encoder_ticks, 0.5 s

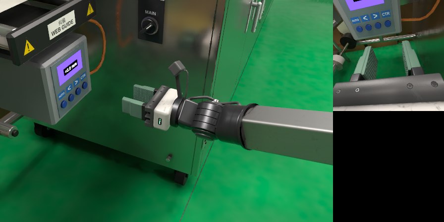R joints -71 67 210 210 -42 29 38, 233 1017 540, 0 100 -1, 100 0 0, 46. Camera -327 741 997, 74 26 -62, 37 -93 6
1245,2809,210,210,1569,2383,2483,46

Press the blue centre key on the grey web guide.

1253,2801,196,196,1565,2393,2484,94
